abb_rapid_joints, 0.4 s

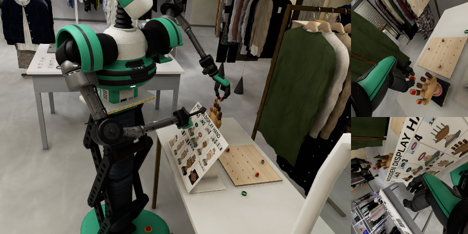R joints 33 2 -82 88 82 -50 89, 124 290 276, -78 63 4, 25 37 -89, 28, tips 15 25 124, 21 69 125, 4 68 125, -12 69 122, -28 71 109. L joints 57 139 -111 122 7 -3 86, 137 582 285, 6 4 -100, -90 -43 -7, 7, tips 15 -35 124, 24 -56 125, 6 -58 125, -11 -43 56, -22 -42 51. Torso joints 453. Base. Camera 909 -697 937, -57 67 -48, 72 69 10
T_ROB_R: MoveAbsJ [33.5,2.2,-82.4,87.8,81.8,-50.2,89.1], vmax, fine, tool0;
T_ROB_R: g_MoveTo 28.0;
T_ROB_R: Set_thumb [15.0,25.3,124.3];
T_ROB_R: Set_index [21.0,68.5,125.4];
T_ROB_R: Set_middle [4.1,68.1,124.9];
T_ROB_R: Set_ring [-12.4,68.6,121.7];
T_ROB_R: Set_little [-27.6,70.9,109.2];
T_ROB_L: MoveAbsJ [57.0,138.6,-110.6,121.9,7.2,-2.5,86.0], vmax, fine, tool0;
T_ROB_L: g_MoveTo 7.2;
T_ROB_L: Set_thumb [14.7,-34.7,123.7];
T_ROB_L: Set_index [24.3,-55.9,125.3];
T_ROB_L: Set_middle [6.4,-57.9,125.1];
T_ROB_L: Set_ring [-10.6,-42.8,55.9];
T_ROB_L: Set_little [-22.2,-42.0,50.8];
Set_torso [453.1];
Set_base [0.0,0.0,0.0];

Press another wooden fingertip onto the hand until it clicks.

T_ROB_R: MoveAbsJ [33.5,2.2,-82.4,87.9,81.7,-50.2,89.2], vmax, fine, tool0;
T_ROB_R: g_MoveTo 28.3;
T_ROB_R: Set_thumb [15.0,25.1,124.3];
T_ROB_R: Set_middle [4.1,68.3,125.3];
T_ROB_R: Set_ring [-12.5,68.6,121.8];
T_ROB_R: Set_little [-27.6,71.3,109.2];
T_ROB_L: MoveAbsJ [57.7,140.0,-112.5,120.3,5.7,2.9,83.7], vmax, fine, tool0;
T_ROB_L: g_MoveTo 0.0;
T_ROB_L: Set_thumb [16.8,-46.7,119.5];
T_ROB_L: Set_index [22.7,-49.6,123.1];
T_ROB_L: Set_middle [5.9,-51.4,121.7];
T_ROB_L: Set_ring [-10.8,-43.0,55.6];
T_ROB_L: Set_little [-21.7,-42.0,50.7];
